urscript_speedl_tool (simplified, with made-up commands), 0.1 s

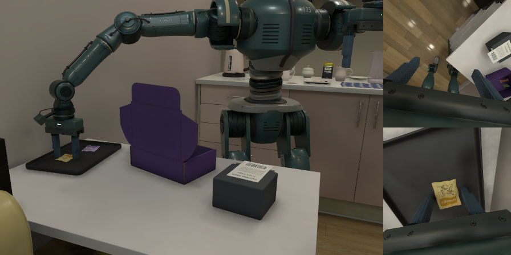R -401 360 993, -2 100 -2, -96 -1 28, 58. L 426 46 790, 0 100 0, -99 0 -14, 110. Base. Camera 377, 0 26 97, 100 -1 0

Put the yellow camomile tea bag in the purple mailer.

right: speedl(in_tool([0.000, 0.000, 0.000, 0.00, 0.00, 0.00]), a=5)
right: rq_move(207)
left: speedl(in_tool([0.000, 0.000, 0.000, 0.00, 0.00, 0.00]), a=5)
left: rq_move(0)
set_base([0.000, 0.000, 0.00])
